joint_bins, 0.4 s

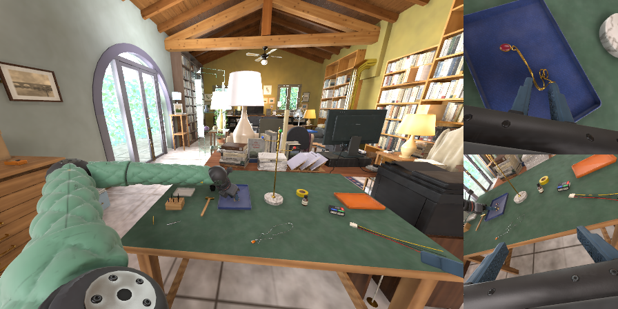R joints 60 54 -46 142 66 -59 -135, 581 -67 205, 50 73 -46, 72 -65 -24, 110. L joints 51 97 -58 126 -117 55 47, 630 584 31, 59 7 -81, 12 -99 0, 26. Torso joints 485. Camera 122 70 490, 66 69 -29, 72 -69 0

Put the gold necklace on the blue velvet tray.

128 128 128 128 128 128 128 255 133 132 138 130 155 148 115 61 128
